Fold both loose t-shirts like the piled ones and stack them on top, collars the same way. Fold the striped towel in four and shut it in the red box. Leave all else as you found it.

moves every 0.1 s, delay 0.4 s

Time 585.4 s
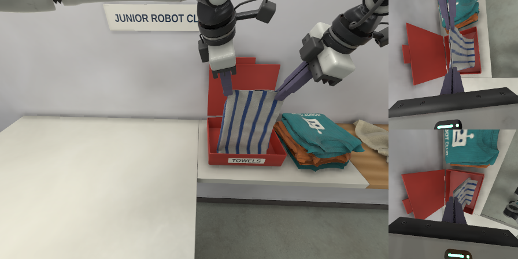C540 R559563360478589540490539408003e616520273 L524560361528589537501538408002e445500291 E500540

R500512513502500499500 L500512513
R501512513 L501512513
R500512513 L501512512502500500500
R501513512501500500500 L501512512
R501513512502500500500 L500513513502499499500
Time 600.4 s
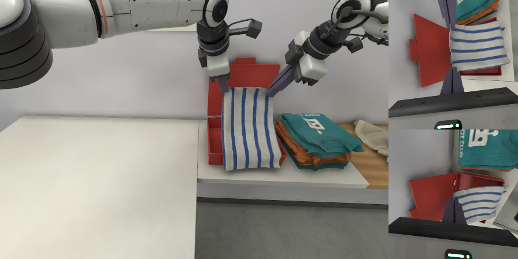C540 R560567376479587544490543410003e609521280 L524564377528585545502546411002e451508294 E500540

hold
hold
hold
hold
hold
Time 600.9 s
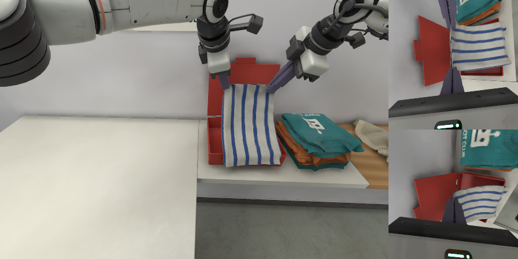C540 R560565376479587545490543410003e609520280 L524562378529584546503548412002e451508294 E500540

R500496499 L499496499
R499492498 L499492497
R499490497 L499490496501500500500
R499491496 L499490497
R499491496 L498491497501500500500
R499491497 L498491497
R499494498 L499494498
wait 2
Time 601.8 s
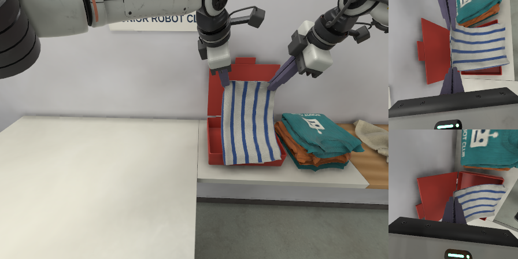C540 R560562375479587545490544411003e609519280 L524559376529583547503549413002e450505293 E500540

hold
hold
hold
hold
hold
